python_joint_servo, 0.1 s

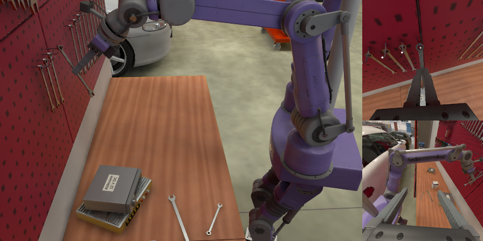R joints 9 -10 63 62 106 76, 292 -17 625, -18 88 -44, 98 20 1, 80. L joints 21 16 78 16 43 159, 649 373 466, 71 8 -70, 11 -99 0, 8. Torso joints 330. Camera 183 1024 833, 21 -78 -58, -97 -26 0
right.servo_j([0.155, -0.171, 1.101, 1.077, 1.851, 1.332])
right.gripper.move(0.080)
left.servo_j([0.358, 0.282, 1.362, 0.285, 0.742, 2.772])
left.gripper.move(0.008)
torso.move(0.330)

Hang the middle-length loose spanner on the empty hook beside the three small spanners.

left.servo_j([0.363, 0.242, 1.488, 0.397, 0.596, 2.682])
left.gripper.move(0.000)
